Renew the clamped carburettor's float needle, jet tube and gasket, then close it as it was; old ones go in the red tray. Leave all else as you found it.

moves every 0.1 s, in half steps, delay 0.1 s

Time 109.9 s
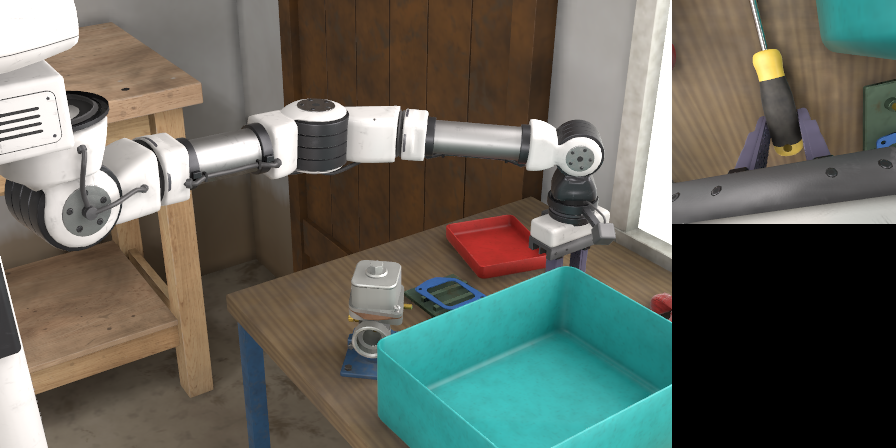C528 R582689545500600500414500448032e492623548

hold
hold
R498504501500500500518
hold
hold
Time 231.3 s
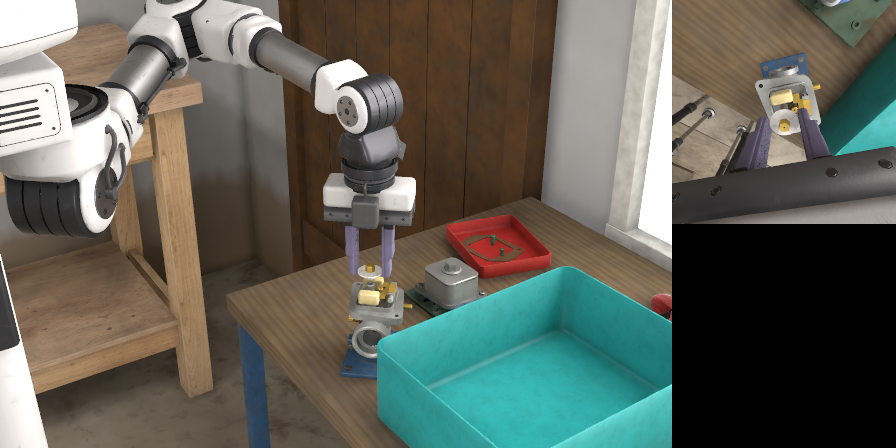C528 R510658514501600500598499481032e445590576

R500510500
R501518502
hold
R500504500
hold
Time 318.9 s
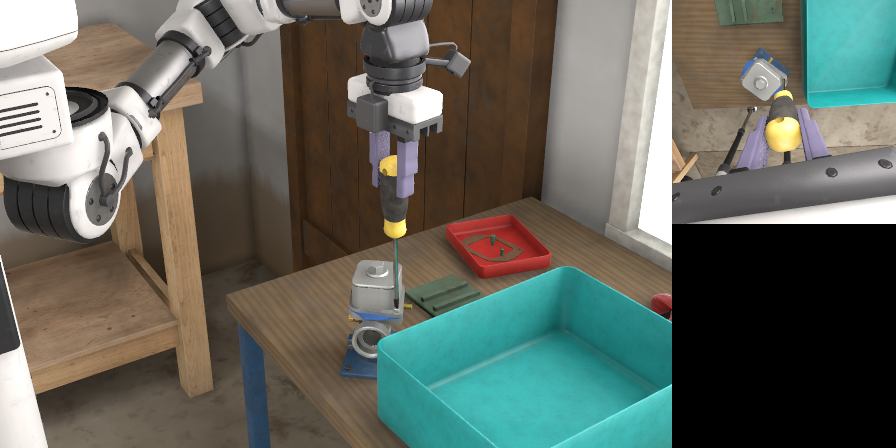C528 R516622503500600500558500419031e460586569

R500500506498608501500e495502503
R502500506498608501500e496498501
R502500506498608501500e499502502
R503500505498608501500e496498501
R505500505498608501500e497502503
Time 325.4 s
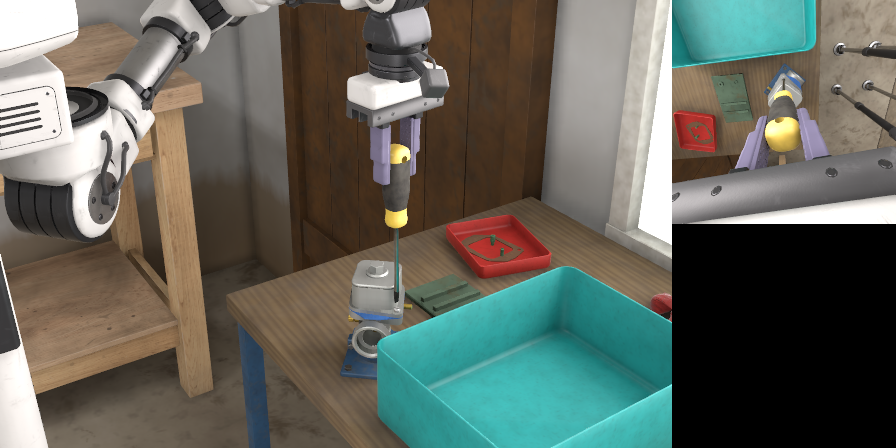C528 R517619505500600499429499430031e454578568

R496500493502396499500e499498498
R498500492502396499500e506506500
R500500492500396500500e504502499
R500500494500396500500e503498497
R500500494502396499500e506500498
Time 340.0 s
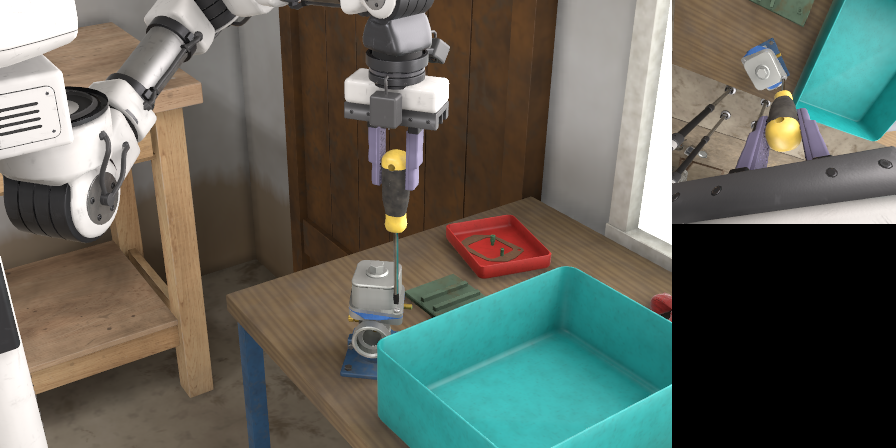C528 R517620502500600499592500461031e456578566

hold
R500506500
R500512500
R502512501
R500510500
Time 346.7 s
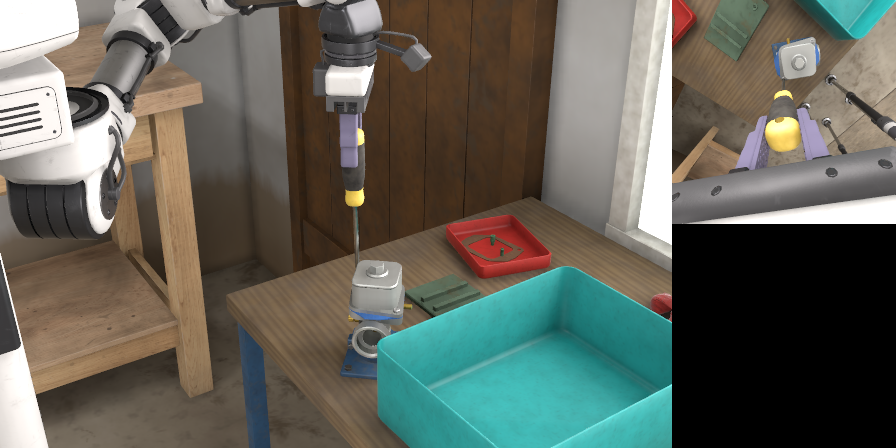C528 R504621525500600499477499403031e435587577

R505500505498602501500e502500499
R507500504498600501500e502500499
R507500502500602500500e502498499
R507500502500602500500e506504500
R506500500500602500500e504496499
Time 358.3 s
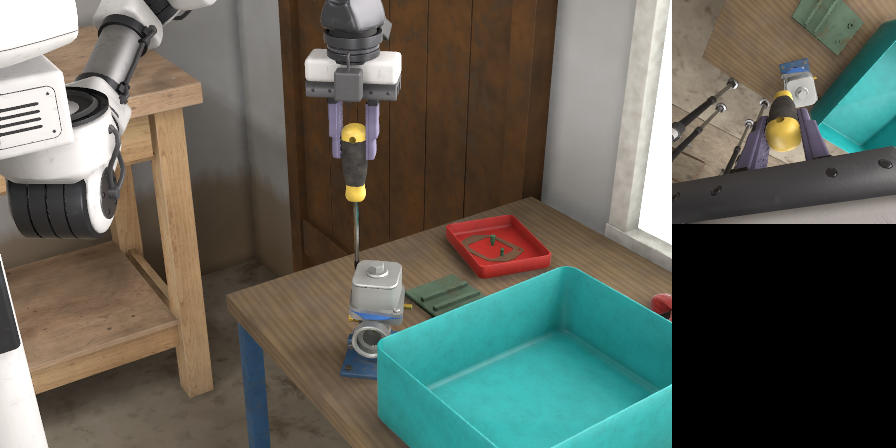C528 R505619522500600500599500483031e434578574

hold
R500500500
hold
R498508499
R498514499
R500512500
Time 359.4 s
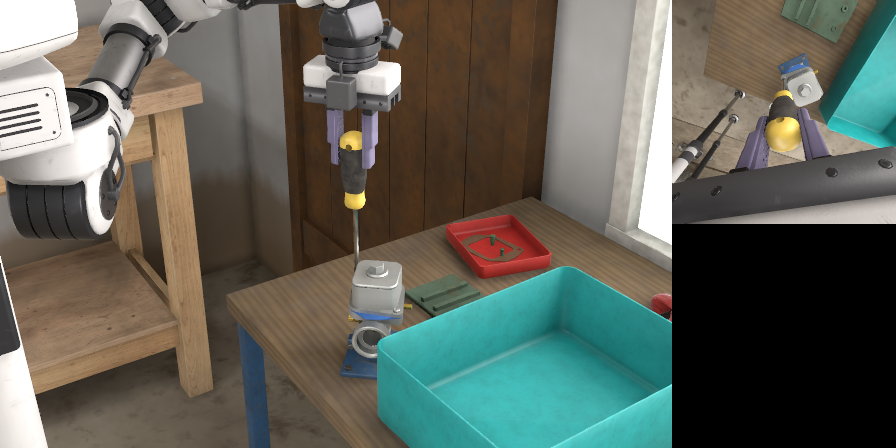C528 R505621522500600500588500453031e436584576

R495500505498608501500e490494501
R498500507498608501500e492498502
R500500506498608501500e497504503
R500500508498608501500e494498500
R502500506498608501500e496500501
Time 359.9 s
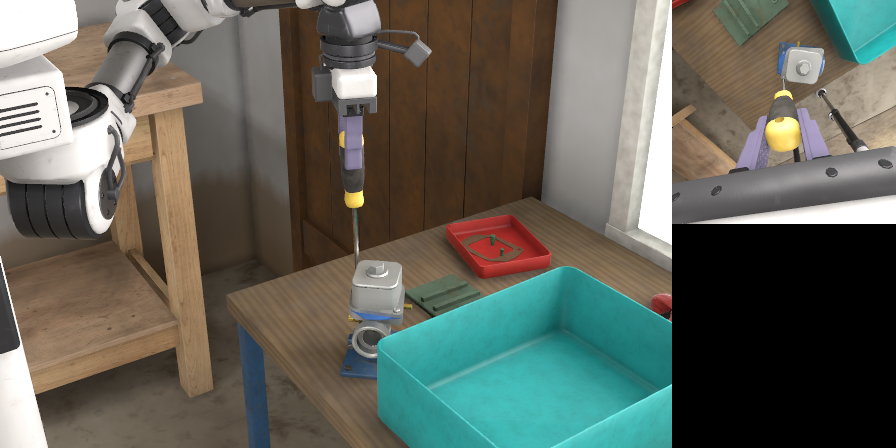C528 R504621524500600500507500400031e436587577

R503500505498608501500e501504502
R505500505498608501500e499494498
R505500505498608501500e502500499
R505500503498608501500e504504501
R507500502498608501500e506500498
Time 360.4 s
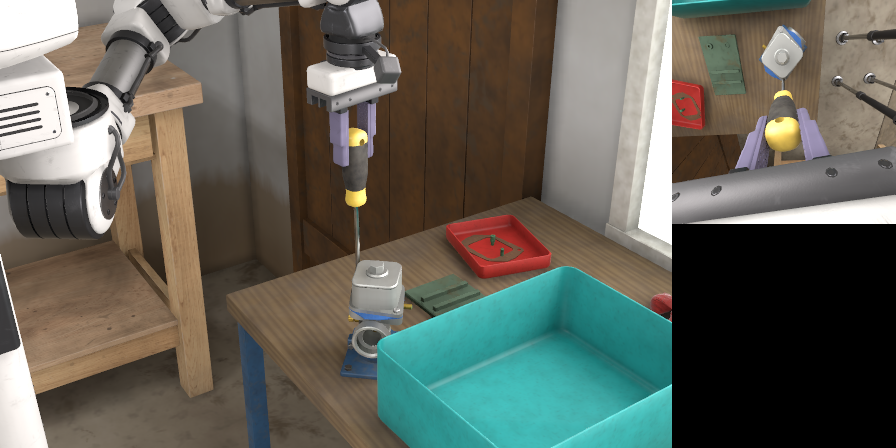C528 R505622525500600500419500442031e436587577

R506500500498608501500e510504499
R506498498500600500500e505494497
R504488499500562500500e500484494
R500478500500516500500e498480492
R498482501500460500500e487468489
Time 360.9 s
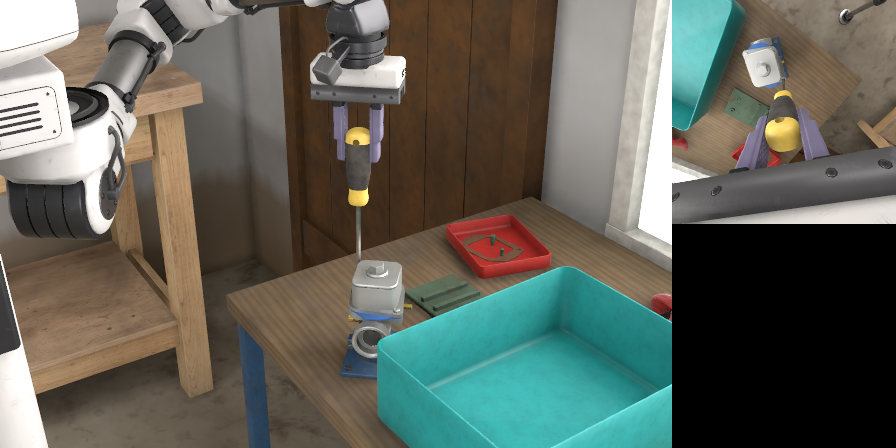C528 R507621526500600500403500525031e437586577

R495494503500416500500e481470491
R492500502500400500500
R492500500500398500500e481472491
R493500498501396502500e487480491
R495500495501396502500e495494497
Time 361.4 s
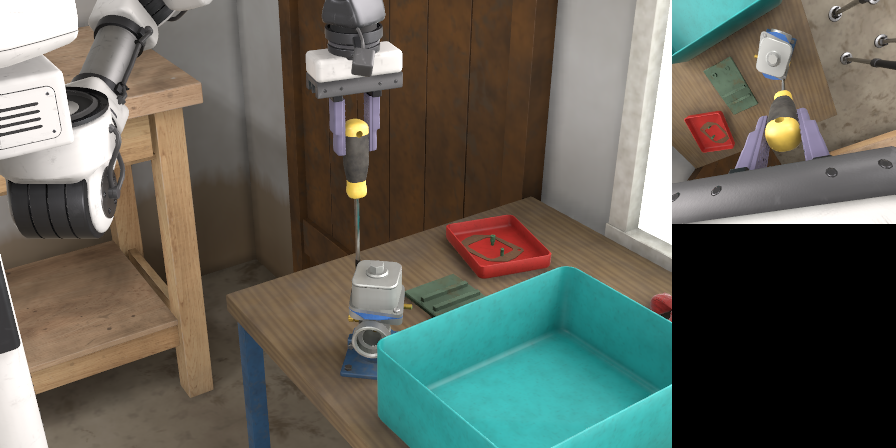C528 R505619526500600500410500457031e432578574

R495500495502396499500e501504502
R494498493502396499500e501502502
R496500493500396500500e502500499
R498500492500396500500e502500499
R500500492500396500500e503496497
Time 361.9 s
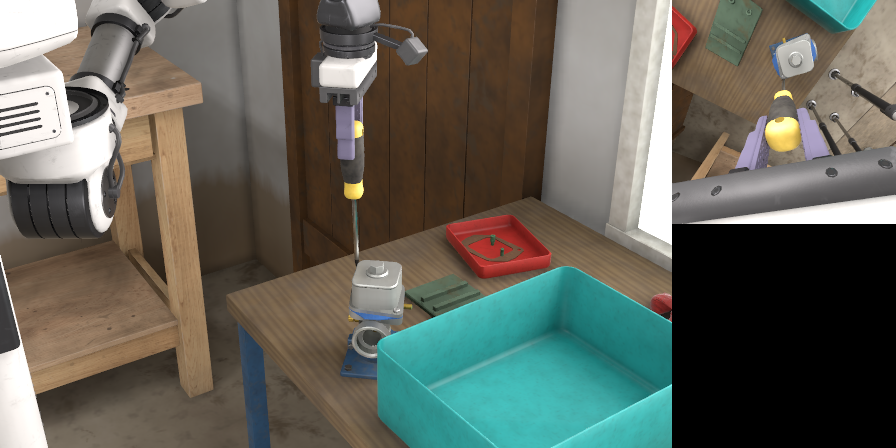C528 R504619524500600500485500401031e431577574

R502500491501394502500e507496496
R502500493501394502500e510504499
R505500495502396499500e511508501
R505500495502396499500e508502500
R505500495500402500500e508502500
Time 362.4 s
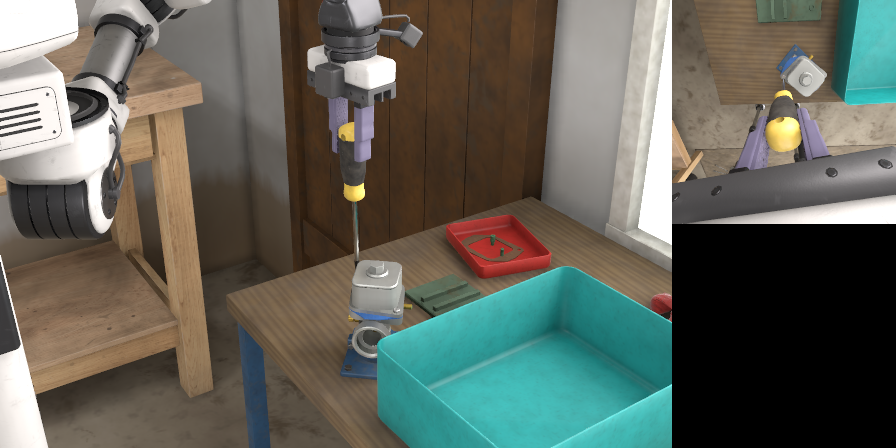C528 R505619522500600499574500433031e433578574

R503500497500428500500e511512503
R504500499500458500500
R502500501500480500500
hold
hold
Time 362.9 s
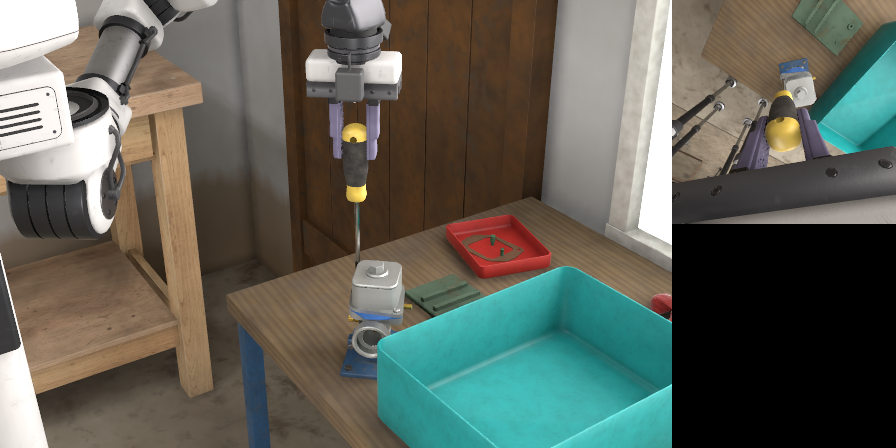C528 R506619522500600499599500484031e434578574

hold
R499506498
R499514498
R500514500
R499508502500508500500
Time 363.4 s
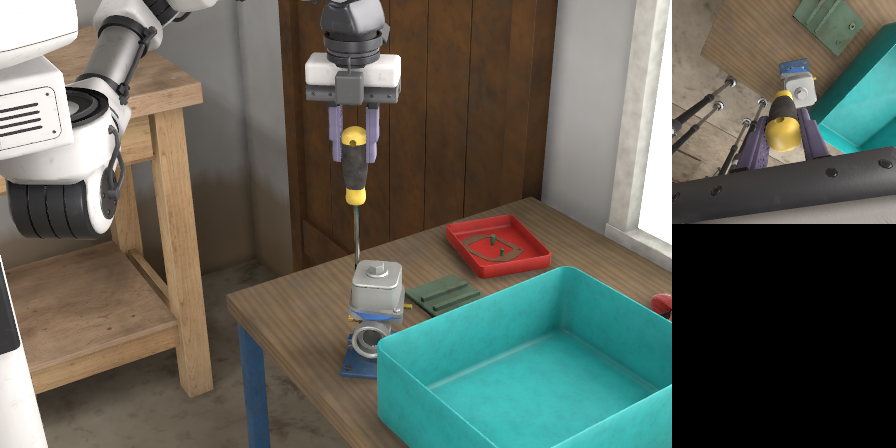C528 R505620521500600499599500484031e434579574

R497504503500546500500e513532511
R495504503500586500500
R495504503500604500500e516538512
R495504505500608500500e506526509
R496504507500610500500e499508502
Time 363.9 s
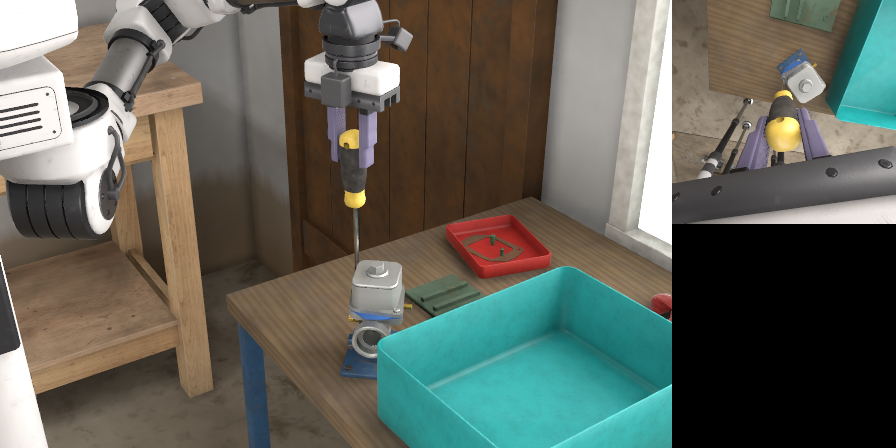C528 R505621522500600499578500437031e437586577

R498504509498610501500e490498501
R498504509498610501500e490496501
R500504508500610500500e494500502
R502504508500610500500e498500501
R504504507500608500500e503510503
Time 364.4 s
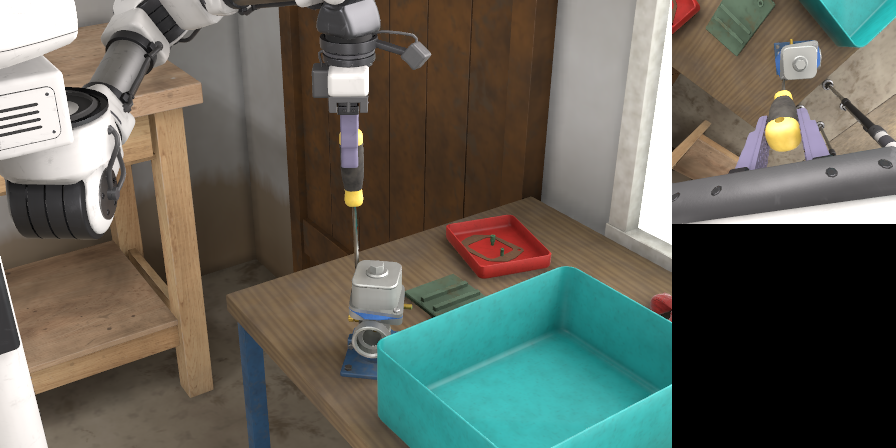C528 R504621524500600500487500401031e435587577

R506504507498608501500e501504502
R506504507498610501500e498494499
R507504504500610500500e501502502
R507504502500610500500e504500499
R508504500498610501500e506504500
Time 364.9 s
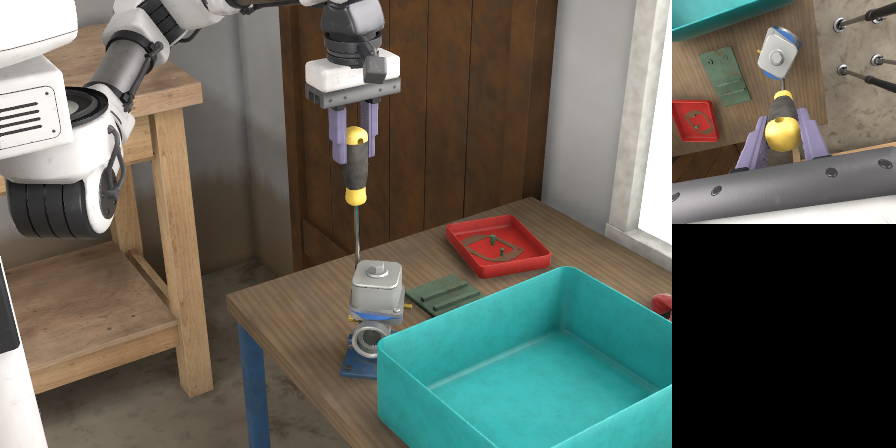C528 R505621526500600500409500459031e436587577

R508502500498602501500e504498499
R504492499500564500500e503492497
R499482498500516500500e498484494
R498484501500460500500
R494492502500418500500e479470491
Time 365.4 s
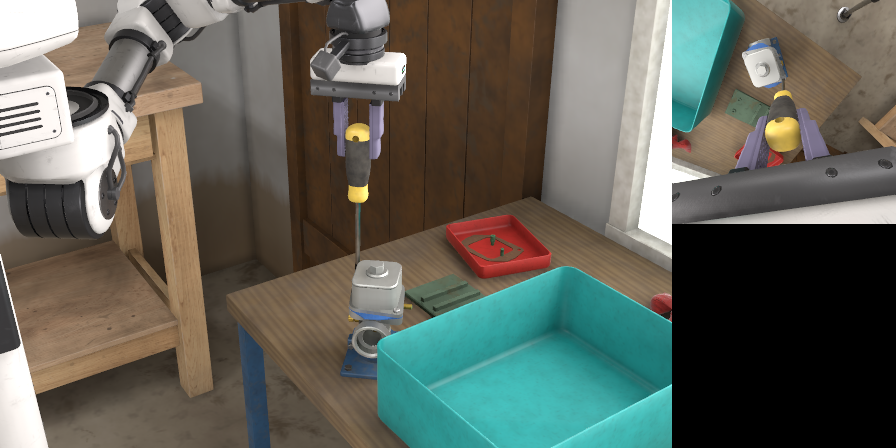C528 R507620526500600500403500524031e437585577

R492498502502400499500e475466490
R492500500502396499500e474464488
R493500498500396500500e484480494
R493500496500396500500e496502501
R495500495500396500500e498498499
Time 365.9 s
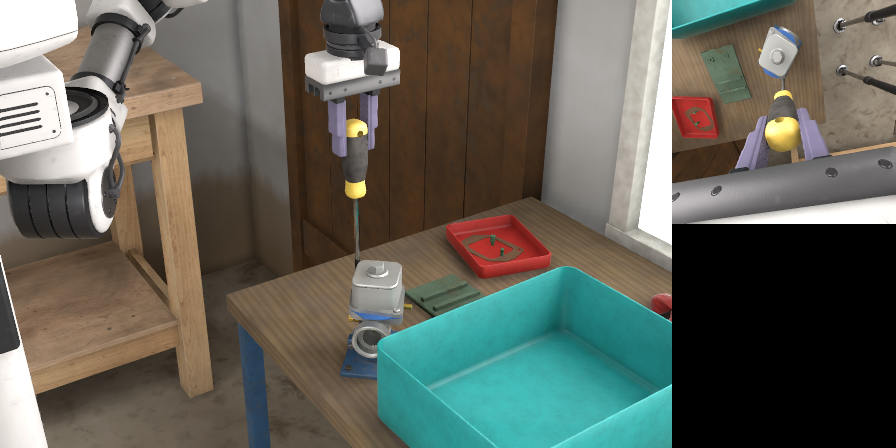C528 R505619525500600500420500440031e431577574

R496500493500396500500e497494497
R496500493501396502500e504502501
R498500492501396502500e507508502
R500500494502396499500e506504500
R500500494502396499500e504500499
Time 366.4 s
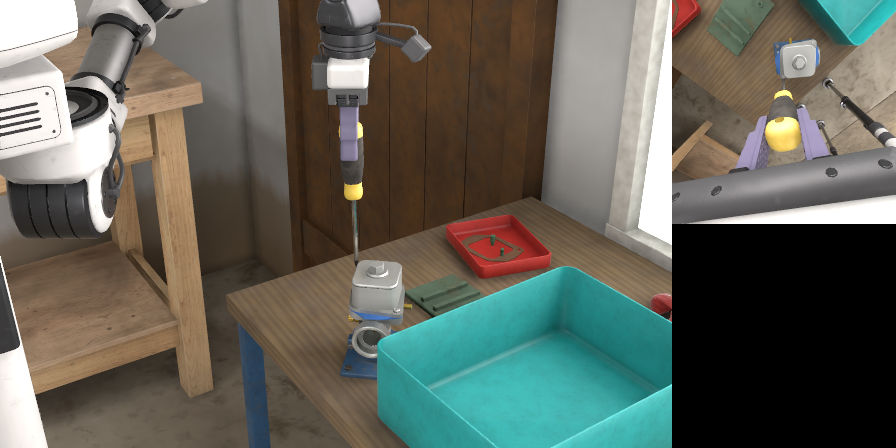C528 R504619524499600499505499400031e431578574

R502500493500396500500e506498498
R504500493500396500500e505496497
R507500494500396500500e508498498
R505500495501400502500e508498498
R503500497501426502500e511506501
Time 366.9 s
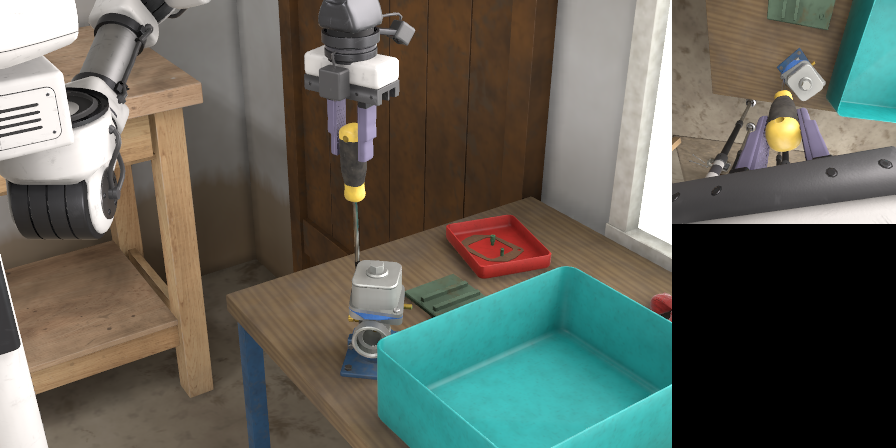C528 R505619522500600499586499448031e433577574

R502500499502458499500e512516505
R502500499500482500500
hold
hold
hold
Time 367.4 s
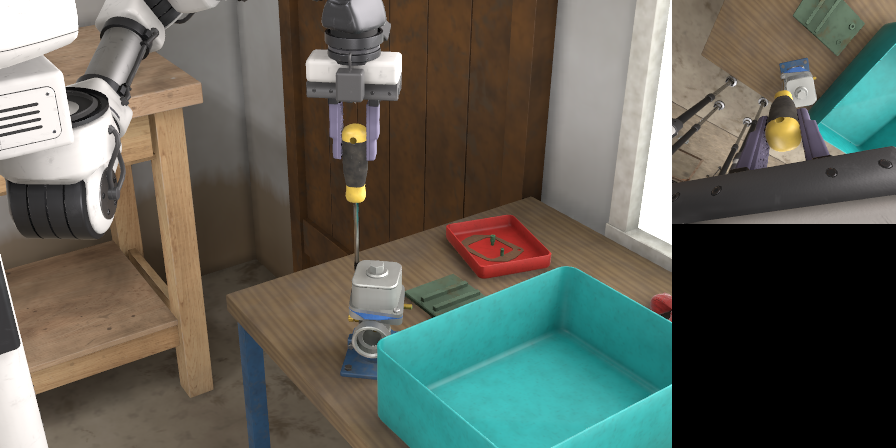C528 R505619522500600499599500484031e435579574

R501506502
R501514502
R500514500
R500508500500506500500
R498502501499544498500
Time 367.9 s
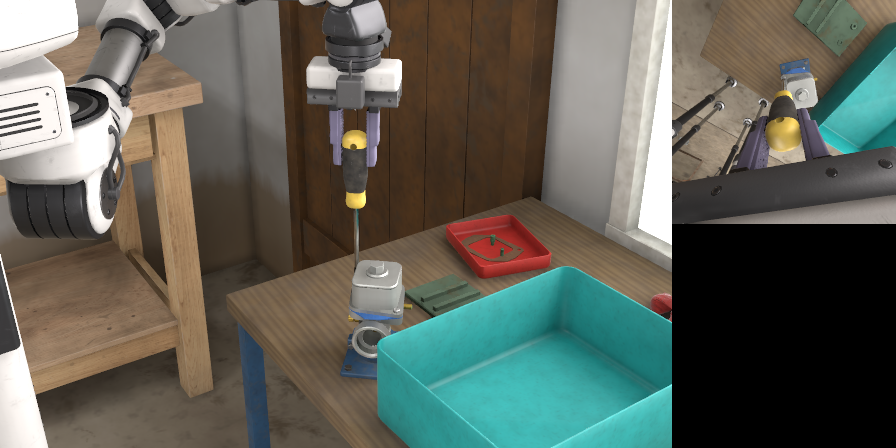C528 R505621522500600499599500483031e435580575

R494500502499586498500e517552518
R495500503499606498500e514542513
R496500507498608501500e502518506
R496500507498608501500e492500502
R496500507500608500500e487490499
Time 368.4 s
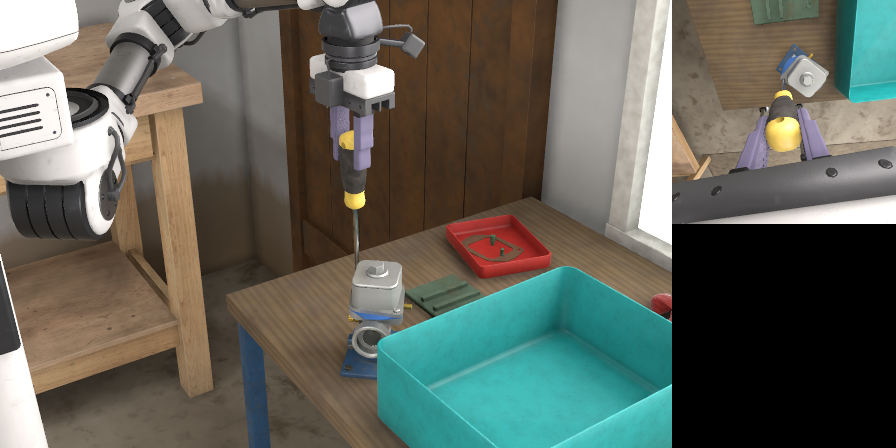C528 R504622523500600499554500416031e437588577

R498500507500608500500e496500501
R500500508500606500500e499504502
R502500508498608501500e496494499
R504500507498608501500e499496498
R505500505500608500500e504500499
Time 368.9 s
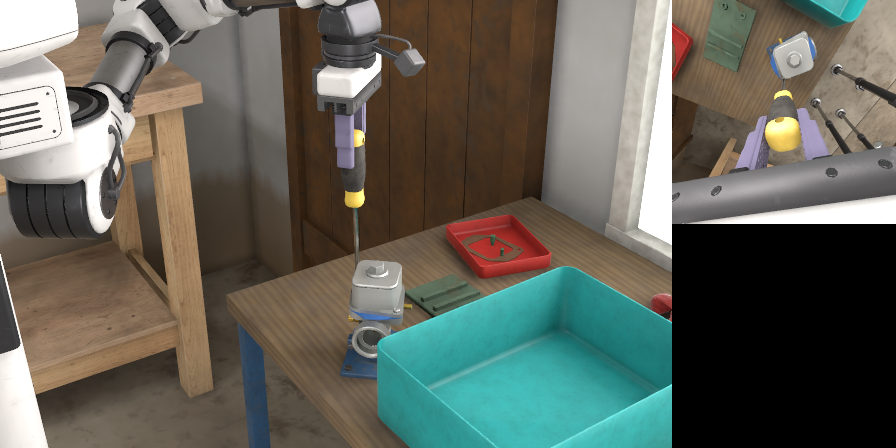C528 R504622525500600499457499410031e435587578

R505500505500608500500e504500499
R507500504500608500500e504500499
R507500502500608500500e504498499
R506500500500608500500e503494497
R506498498500600500500e508498498
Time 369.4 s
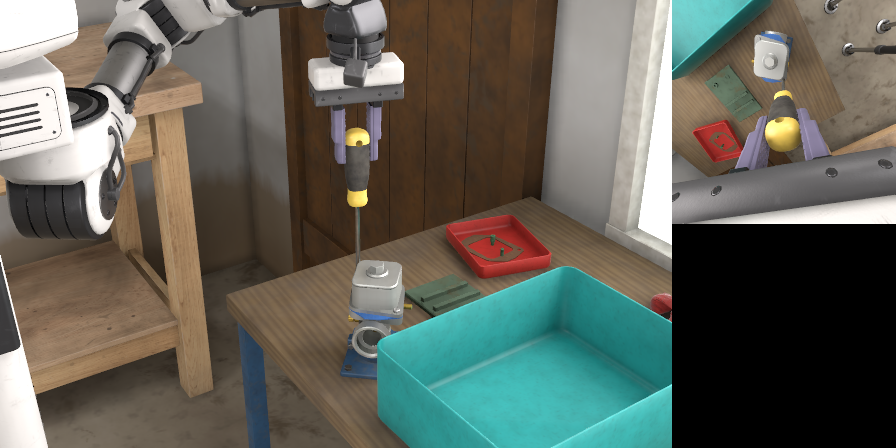C528 R506622526500600500401500489031e436587577

R504488499500564500500
R502478499501516502500
R498484501500460500500
R494494502502416499500
R492500500502398499500e470460489
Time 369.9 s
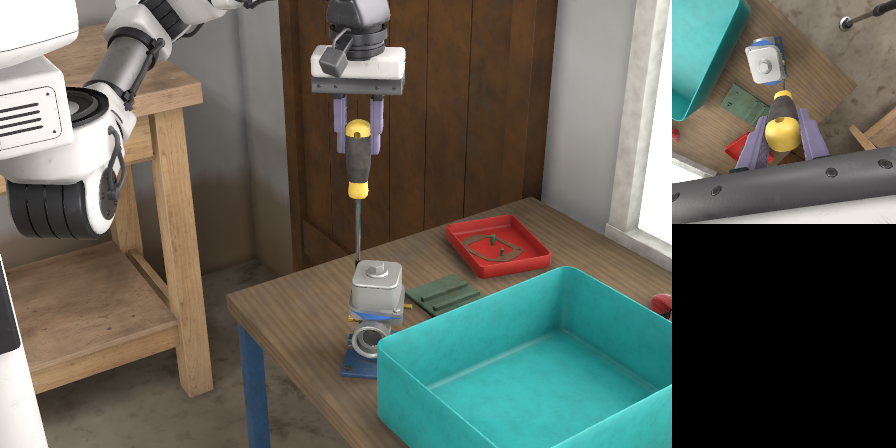C528 R507619526500600500400500505031e437585576

R492500500500396500500e475468490
R493500498500396500500e486482493
R493500496500396500500e493494498
R495500495500396500500e496500501
R497500495500396500500e498500501
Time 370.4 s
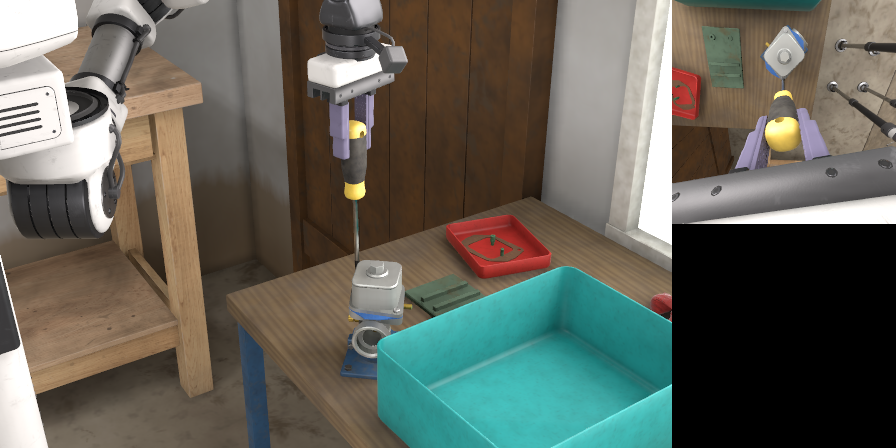C528 R504619525500600500440500420031e431578574

R496500493500396500500e499498498
R498500492502396501500e501496498
R500498492502396501500e506498498
R502500493500396500500e509506502
R502500493500396500500e509508502
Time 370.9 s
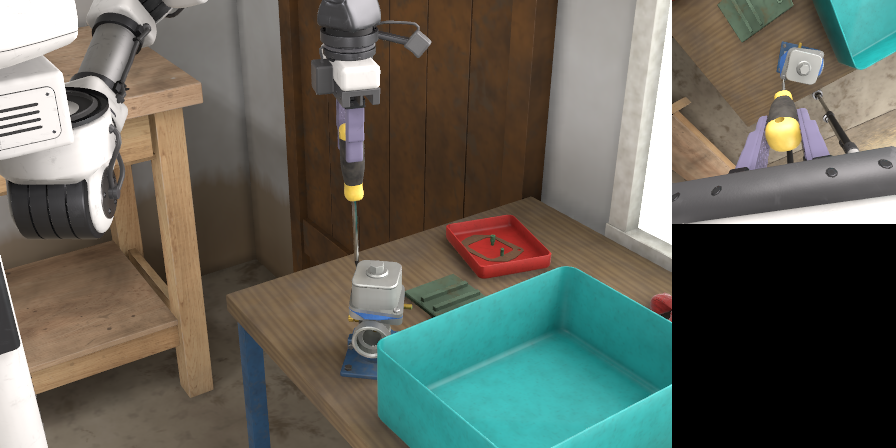C528 R504619523500600500533500406031e431577574

R502500493500396500500e506504500
R505500495502394501500e508498498
R505500497502400501500e505490495
R505500497500428500500e501492496
R504500499500458500500e504504501
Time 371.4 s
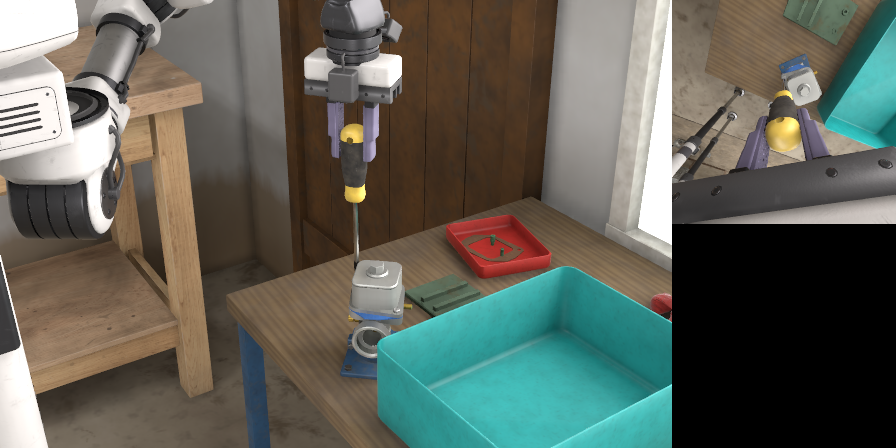C528 R505619522500600500596500471031e433577574

R500500500500482500500
R500500500500494500500
hold
hold
R500506500
